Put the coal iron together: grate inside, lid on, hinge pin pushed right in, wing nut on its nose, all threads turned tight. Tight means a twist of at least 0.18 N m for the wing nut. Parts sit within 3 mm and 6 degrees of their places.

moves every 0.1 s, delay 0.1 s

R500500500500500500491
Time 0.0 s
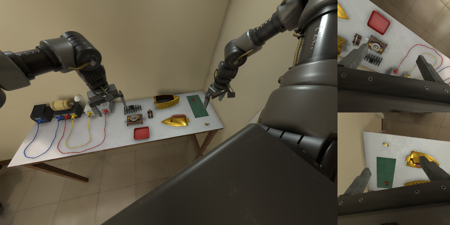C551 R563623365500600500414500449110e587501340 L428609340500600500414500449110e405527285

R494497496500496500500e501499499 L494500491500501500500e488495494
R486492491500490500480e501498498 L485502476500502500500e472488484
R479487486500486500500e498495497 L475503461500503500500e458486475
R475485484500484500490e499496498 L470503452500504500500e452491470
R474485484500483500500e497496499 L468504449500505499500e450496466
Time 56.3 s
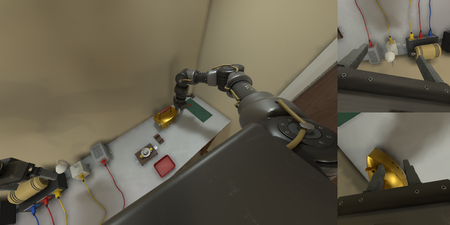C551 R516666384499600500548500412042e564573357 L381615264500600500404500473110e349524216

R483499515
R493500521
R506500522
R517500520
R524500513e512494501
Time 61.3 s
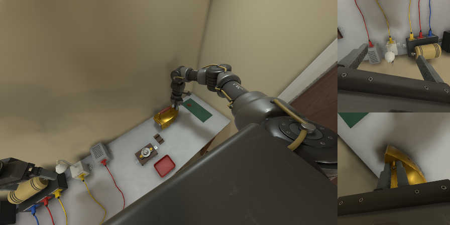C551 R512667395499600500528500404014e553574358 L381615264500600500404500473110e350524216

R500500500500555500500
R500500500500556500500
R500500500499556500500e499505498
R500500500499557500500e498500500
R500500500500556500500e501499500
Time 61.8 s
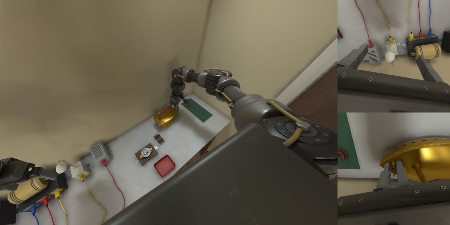C551 R512667395500600500434500425015e554578357 L381615264500600500404500473110e350524216

R500500500500557500500e501500500
R500501500500545500500
R500501500500523500500
R500501500500507500500
hold
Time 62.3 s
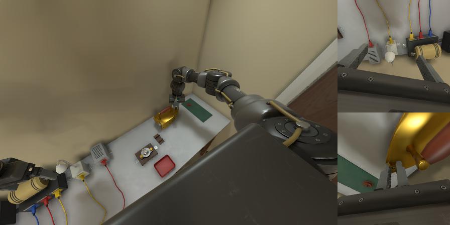C551 R512667395500600501400500494014e553578356 L381616264500600500404500473110e350524217

hold
R500501500500501500528
hold
hold
R500500500500501500500
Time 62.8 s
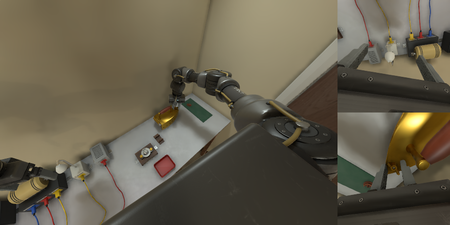C551 R512667395500600501400500496037e553579356 L381616264500600500404500473110e350524216

hold
hold
R500492500
R500480500e506483505
R500468500e509470508
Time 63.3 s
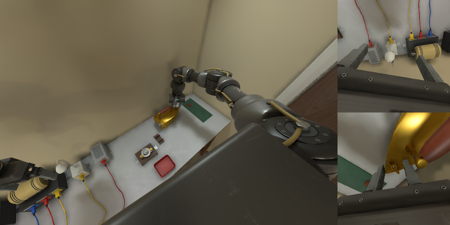C551 R512665395500600501400500496042e554578356 L381615264500600500404500473110e350524216

R501459498e510462509
R505456493e516460507
R511458487e523463504
R515467483e527469500
R514476484e522474499
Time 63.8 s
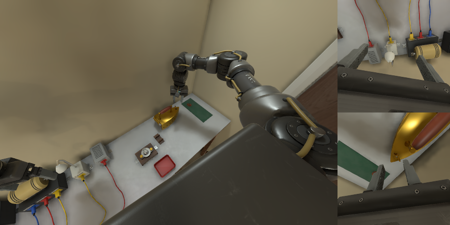C551 R515645392500600501400500496042e562560360 L381615264500600500404501473110e350524216

R511486488e516484498
R505494494e506493500
hold
hold
hold
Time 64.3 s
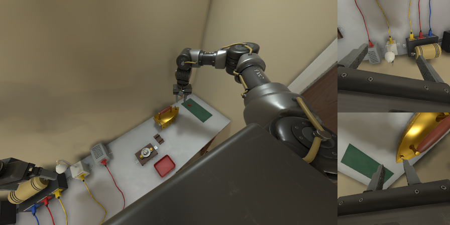C551 R518640387500600501400500496042e569553360 L381616264500600500404500473110e350524216

hold
hold
hold
hold
hold
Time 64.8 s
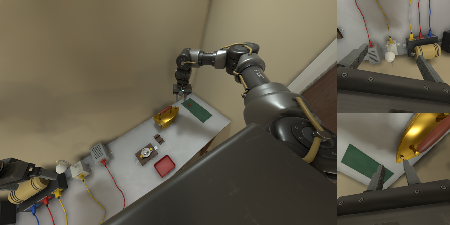C551 R518640387500600501400500496042e568553360 L381616264500600500404500473110e350524217

hold
hold
hold
hold
hold
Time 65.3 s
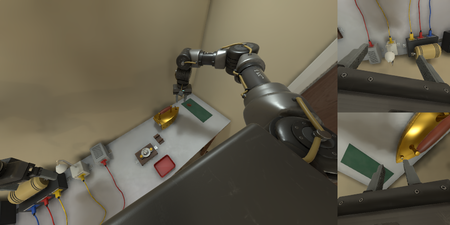C551 R518640387500600501400500496042e568553360 L381616264500600500404500473110e350524216

done
